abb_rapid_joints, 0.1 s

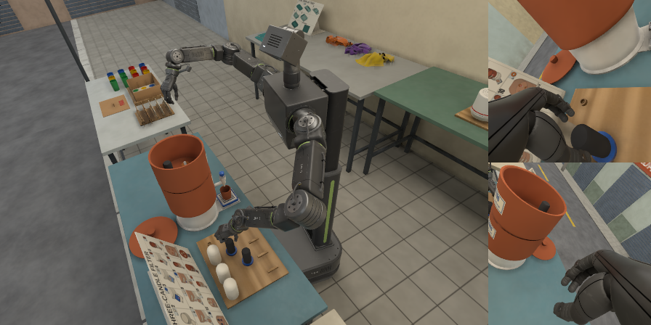R joints 123 72 -110 90 117 -69 -29, 520 -359 1185, 0 0 -100, 71 71 0, 22, tips 13 22 105, 20 57 105, 5 56 105, -8 34 56, -18 33 50. L joints 72 66 -117 110 25 -26 59, 443 250 824, 0 0 -100, -88 47 0, 50, tips 13 -8 105, 20 -71 106, 5 -71 105, -8 -34 55, -18 -32 50. Torso joints 781. Base. Camera 456 964 1858, -13 -74 -66, -96 27 -11
T_ROB_R: MoveAbsJ [123.0,71.7,-109.9,89.7,117.4,-69.0,-29.3], vmax, fine, tool0;
T_ROB_R: g_MoveTo 22.1;
T_ROB_R: Set_thumb [12.6,21.8,104.9];
T_ROB_R: Set_index [20.2,56.7,105.0];
T_ROB_R: Set_middle [5.1,56.3,105.0];
T_ROB_R: Set_ring [-8.2,34.1,55.6];
T_ROB_R: Set_little [-18.0,32.5,50.1];
T_ROB_L: MoveAbsJ [72.2,65.6,-116.5,110.4,24.7,-25.6,58.8], vmax, fine, tool0;
T_ROB_L: g_MoveTo 49.9;
T_ROB_L: Set_thumb [12.8,-8.3,104.8];
T_ROB_L: Set_index [19.6,-70.9,105.6];
T_ROB_L: Set_middle [5.3,-70.7,105.2];
T_ROB_L: Set_ring [-8.1,-33.8,55.3];
T_ROB_L: Set_little [-17.5,-32.4,50.3];
Set_torso [781.4];
Set_base [0.0,0.0,0.0];

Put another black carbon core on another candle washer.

T_ROB_R: g_MoveTo 22.4;
T_ROB_R: Set_thumb [12.6,21.1,104.2];
T_ROB_R: Set_index [20.2,56.5,105.0];
T_ROB_R: Set_ring [-8.3,33.8,55.2];
T_ROB_R: Set_little [-17.7,32.6,49.4];
T_ROB_L: MoveAbsJ [68.6,64.1,-115.3,107.7,18.9,-24.0,63.4], vmax, fine, tool0;
T_ROB_L: g_MoveTo 49.5;
T_ROB_L: Set_thumb [12.7,-8.4,104.8];
T_ROB_L: Set_index [19.5,-71.0,105.7];
T_ROB_L: Set_middle [5.4,-70.8,105.2];
T_ROB_L: Set_ring [-8.2,-33.8,55.3];
T_ROB_L: Set_little [-17.3,-32.4,50.4];
